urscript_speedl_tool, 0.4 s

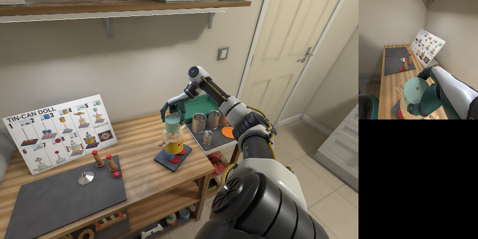R -27 474 562, -13 88 -46, -97 -1 25, 65, tips 16 6 124, 23 86 125, 5 86 125, -10 43 56, -22 42 51. Base. Head -51 39. Camera 1510, 0 64 77, 100 -1 0

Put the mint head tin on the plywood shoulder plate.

speedl(in_tool([-0.007, 0.000, 0.015, 0.00, 0.00, 0.00]), a=5)
rq_move(122)
set_thumb([-0.004, 0.000, 0.000])
set_index([0.000, 0.000, 0.000])
set_middle([0.000, 0.000, 0.000])
set_ring([0.000, 0.000, 0.000])
set_little([0.000, 0.000, 0.000])
set_base([0.000, 0.000, 0.000])
set_head([0.00, 0.00])
